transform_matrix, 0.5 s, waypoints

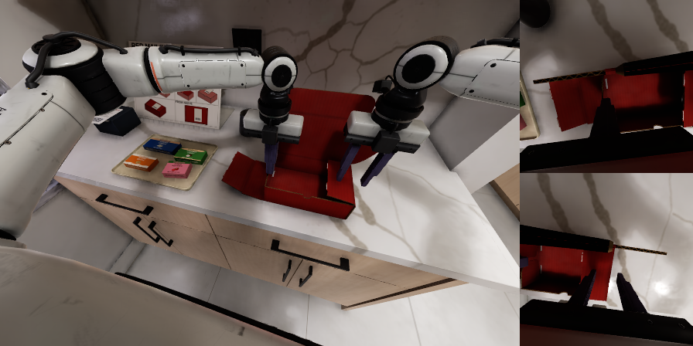R 491 -127 1008, 0 2 -100, 0 -100 -2, 49. L 488 89 983, 1 0 -100, 2 -100 0, 0. Base. Head 16 48. Camera 145 22 1347, 65 19 -74, 28 -96 0
right matrix: 1.000 0.004 0.004 0.491 0.004 -1.000 0.015 -0.127 0.004 -0.015 -1.000 1.008; gripper: 0.049
left matrix: 1.000 0.023 0.006 0.488 0.023 -1.000 0.003 0.089 0.006 -0.003 -1.000 0.983; gripper: 0.000
base: 0.000 0.000 0.000
head: 0.280 0.834

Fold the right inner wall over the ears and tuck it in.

right matrix: 1.000 0.010 -0.002 0.491 0.010 -1.000 0.005 -0.117 -0.002 -0.005 -1.000 0.980; gripper: 0.044
left matrix: 1.000 0.021 -0.004 0.486 0.021 -1.000 0.002 0.089 -0.004 -0.002 -1.000 0.978
